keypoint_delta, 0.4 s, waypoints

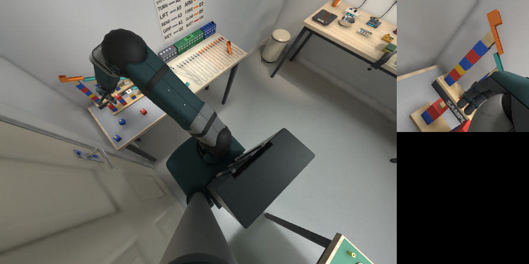R -513 656 458, -7 100 0, -84 -6 54, 46, tips 15 17 124, 21 77 125, 4 78 125. Base. Camera 1583, 0 93 36, 100 0 0

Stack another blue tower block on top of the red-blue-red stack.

R498525413520494583509496529t500500500i500500500m500500500 B500500500
